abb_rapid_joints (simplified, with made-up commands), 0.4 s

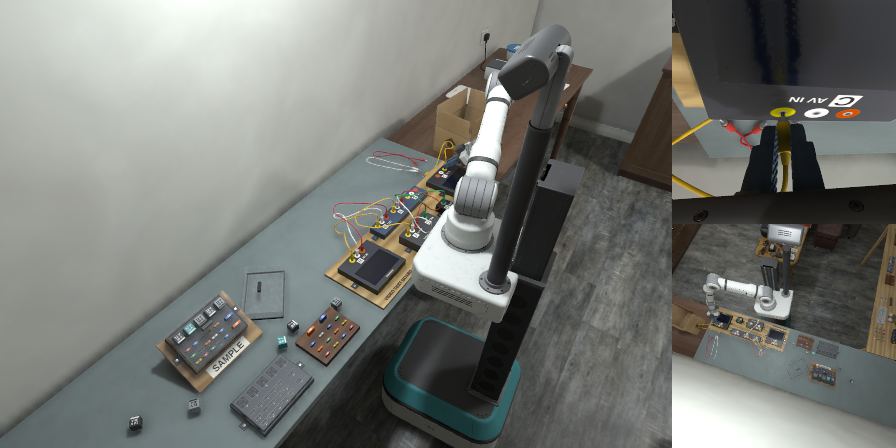R joints 80 60 95 69 51 -146, 315 -523 67, 71 11 -69, -15 99 0, 9. Torso joints 599. Base. Camera -178 1125 1279, 40 -61 -68, -85 -52 -4
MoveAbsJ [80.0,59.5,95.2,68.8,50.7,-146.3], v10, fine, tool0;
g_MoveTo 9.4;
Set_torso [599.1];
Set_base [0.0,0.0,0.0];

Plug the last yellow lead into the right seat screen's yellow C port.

MoveAbsJ [80.0,59.3,95.7,69.0,50.4,-146.7], v10, fine, tool0;
g_MoveTo 0.4;
Set_torso [598.3];
Set_base [0.1,0.0,0.0];
